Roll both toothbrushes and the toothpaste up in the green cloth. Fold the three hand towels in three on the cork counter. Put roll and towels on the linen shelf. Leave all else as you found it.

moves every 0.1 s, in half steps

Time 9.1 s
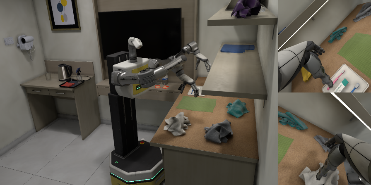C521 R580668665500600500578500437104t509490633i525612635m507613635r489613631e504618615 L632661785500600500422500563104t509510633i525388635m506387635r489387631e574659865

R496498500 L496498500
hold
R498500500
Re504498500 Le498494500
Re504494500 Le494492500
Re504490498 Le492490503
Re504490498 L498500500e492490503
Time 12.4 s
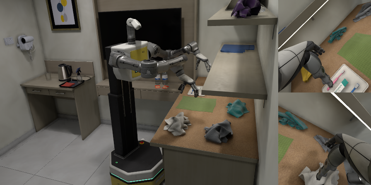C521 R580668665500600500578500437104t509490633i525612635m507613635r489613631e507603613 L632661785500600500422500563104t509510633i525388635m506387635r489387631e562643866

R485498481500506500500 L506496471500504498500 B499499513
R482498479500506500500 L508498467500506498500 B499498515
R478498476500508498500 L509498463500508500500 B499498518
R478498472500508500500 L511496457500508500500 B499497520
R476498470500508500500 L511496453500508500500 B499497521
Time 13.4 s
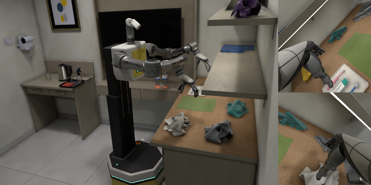C521 R580668665500600500578500437104t509490633i525612635m507613635r489613631e512601609 L632661785500600501422499563104t509510633i525388635m506387635r489387631e562638868

R475498466500510500500 L514498447498508498500 B499497524
R475498466500508500500 L512498449500508500500 B498497523
R476498470500508500500 L511496453500508500500 B499498522
R478498472500508500500 L509496457498508500500 B499498520
R480498473500508500500 L509498461498508498500 B499498519
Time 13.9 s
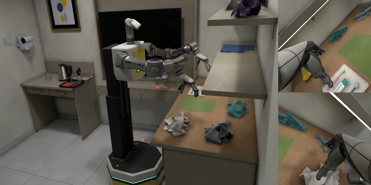C521 R580668666500600500578500437104t509490633i525612635m507613635r489613631e516600608 L632661785500600500422500562104t509510633i525388635m506387635r489387631e562639868

R482500475500506502500 L509498465500508498500 B499498517
R482498479500506500500 L506496467500506500500 B499498515
R485498483 L504496474500504500500 B499498512
R489498487500504500500 L502498480 B499499509
R491498491 L501496488500502498500 B500499506
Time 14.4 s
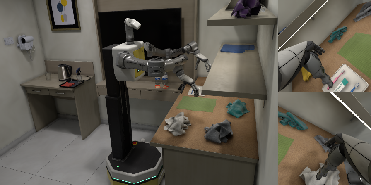C521 R580668666500600500578500438104t509490633i525612635m507613635r489613631e518600607 L632661786500600500422500562104t509510633i525388635m506387635r489387631e561640867

R496498496 L500498494
hold
hold
hold
hold
L496502500t501496501i500504501m500504500r500504500
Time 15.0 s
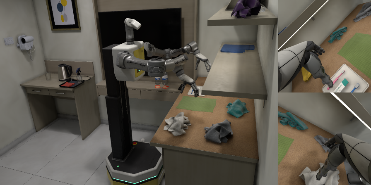C521 R580668666500600500578500438104t509490633i525612635m507613635r489613631e518600607 L632661786500600500422500562104t509510633i525388635m506388635r489387631e561640867

L496506502500498500500t501493501i500507501m500507500r500507500
L496514504500496500500t501491500i500509500m500510500r500510500
L495520508500496500500t502490500i500509500m500510500r500510500
L495528512500494500500t502490500i500510500m500510500r500510500
L493534515500492500500t502490500i500510500m500510500r500510500
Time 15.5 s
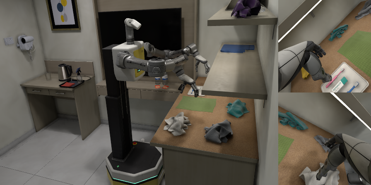C521 R580668666500600500578500438104t509490633i525612635m507613635r489613631e518600607 L631667788500600500419500559075t511494634i525404636m506403635r489403631e558643868

L493540517500492500500t502490500i500510500m500511500r500511500
L493544517500492500500t502490500i500509500m500511500r500511500
L493546519500490498500t502490500i500510500m500511500r500511500
L492548521500490498500t502491500i500510500m500510500r500506500
L490552523500490500500t500498500i500505500m500505500r500505500
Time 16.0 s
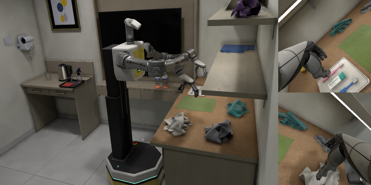C521 R580668666500600500578500438104t509490633i525612635m507613635r489613631e518600607 L630679793500600500415501553043t514479634i525420636m506420635r489418631e551649870

L492552521502490500500t500498500i500504500m500503500r500504500
L492552521502490500500t500497500
L494550521500490500500i500504499
L494550521500490500500t500499500i500501500
L493546519500490500500t500499500
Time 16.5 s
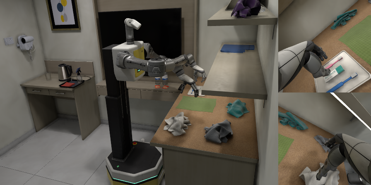C521 R580668666500600500578500438104t509490633i525612635m507613635r489613631e518600607 L629693798500600500411500545038t514477634i525423636m506422635r489422631e543656870

L493542517500490500500i500499500
L493538517500492500500
L493530513500494498500
L495524510502494498500
L496518506
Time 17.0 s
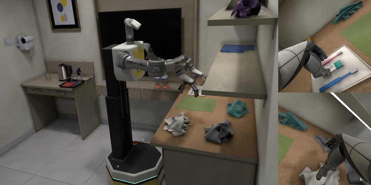C521 R580668666500600500578500438104t509490633i525612635m507613635r489613631e518600607 L628702802500600500408500539038t514476634i525423635m506422635r489422631e537661869

L496510504500498500500
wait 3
L498498498
hold
L496496498
hold
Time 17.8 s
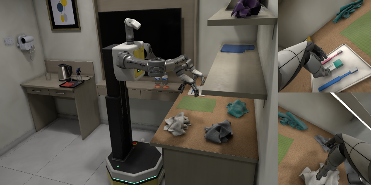C521 R580668666500600500578500438104t509490633i525612635m507613635r489613631e518600607 L628703803500600500408500538038t514476634i525423635m506422635r489422631e537662869

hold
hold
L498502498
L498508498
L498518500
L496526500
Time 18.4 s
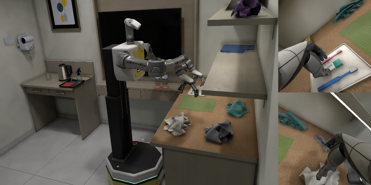C521 R580668666500600500578500438104t509490633i525612635m507613635r489613631e518600607 L628705802500600500408500538038t514476634i525423635m506422635r489422631e536663868

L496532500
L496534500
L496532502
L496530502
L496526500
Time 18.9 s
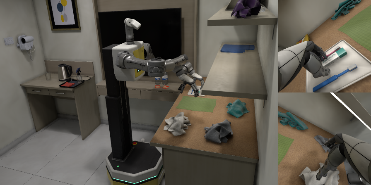C521 R580668666500600500578500438104t509490633i525612635m507613635r489613631e518600607 L628711803501600499408502539037t514476634i525424635m506423635r489422631e534666867

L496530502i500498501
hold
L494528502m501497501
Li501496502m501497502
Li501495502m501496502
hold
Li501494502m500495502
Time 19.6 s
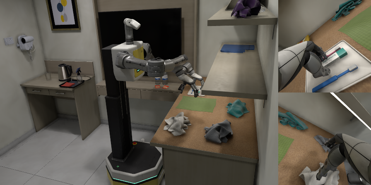C521 R580668665500600500578500438104t509490633i525612635m507613635r489613631e518600607 L628712803504600498408504538035t514476634i525425634m507424634r489422631e533667866

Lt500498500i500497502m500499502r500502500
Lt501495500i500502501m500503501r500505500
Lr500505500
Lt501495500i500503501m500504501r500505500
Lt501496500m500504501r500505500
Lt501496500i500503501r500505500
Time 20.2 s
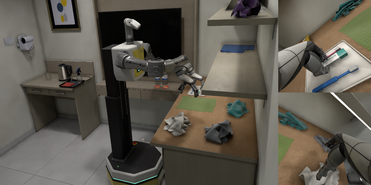C521 R580668665500600500578500438104t509490633i525612635m507613635r489613631e518600607 L629712802504600498408504538026t515470634i524428635m506427635r489428631e533667866

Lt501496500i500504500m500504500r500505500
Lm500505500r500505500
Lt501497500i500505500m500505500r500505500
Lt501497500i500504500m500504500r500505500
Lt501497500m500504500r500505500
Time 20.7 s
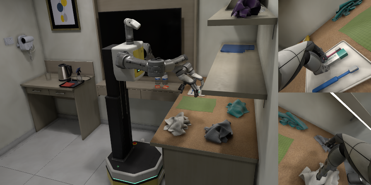C521 R580668665500600500578500438104t509490633i525612635m507613635r489613631e518600607 L629712802504600498408504538017t516464634i524429635m506433635r489437631e533667866

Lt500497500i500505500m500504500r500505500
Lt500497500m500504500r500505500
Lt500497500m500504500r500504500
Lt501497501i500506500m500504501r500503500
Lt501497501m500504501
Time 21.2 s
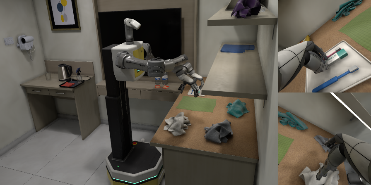C521 R580668665500600500578500438104t509490633i525612635m507613635r489613631e518600607 L629711802504600498408504538010t517460634i525429636m506439635r489444632e533667866

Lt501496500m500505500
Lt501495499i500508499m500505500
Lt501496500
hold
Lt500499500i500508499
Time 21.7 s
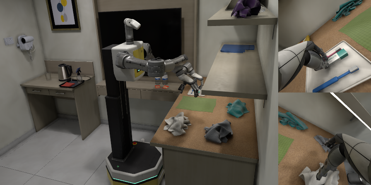C521 R580668665500600500578500438104t509490633i525612635m507613635r489613631e518600607 L629711802504600498408504538001t518455635i525430636m506444635r489445631e533667866

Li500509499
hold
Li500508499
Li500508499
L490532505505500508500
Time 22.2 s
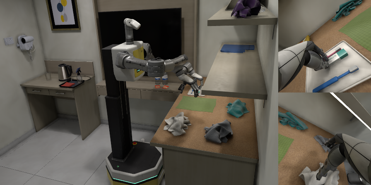C521 R580668665500600500578500438104t509490633i525612635m507613635r489613631e518600607 L629711802504600498408504538000t518455635i525435636m506445635r489445631e533667866

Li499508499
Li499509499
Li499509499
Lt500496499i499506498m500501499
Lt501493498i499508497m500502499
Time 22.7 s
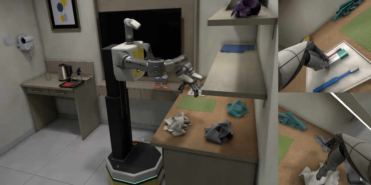C521 R580668665500600500578500438104t509490633i525612635m507613635r489613631e518600607 L629711802504600498408504538000t518454635i525437638m506445635r489445631e534667866

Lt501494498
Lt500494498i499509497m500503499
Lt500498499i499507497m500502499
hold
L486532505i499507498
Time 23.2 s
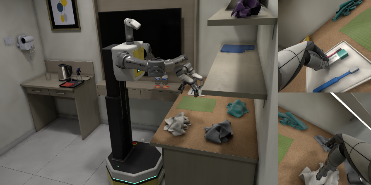C521 R580668665500600500578500438104t509490633i525612635m507613635r489613631e518600607 L629711802504600498408504538000t518452634i526436636m507445635r489445631e534667866

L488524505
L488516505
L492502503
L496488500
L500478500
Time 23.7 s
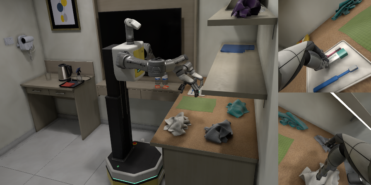C521 R580668666500600500578500438104t509490633i525612635m507613635r489613631e518600607 L628710803501600500408501538000t518453634i525441636m507445635r489445631e535666867

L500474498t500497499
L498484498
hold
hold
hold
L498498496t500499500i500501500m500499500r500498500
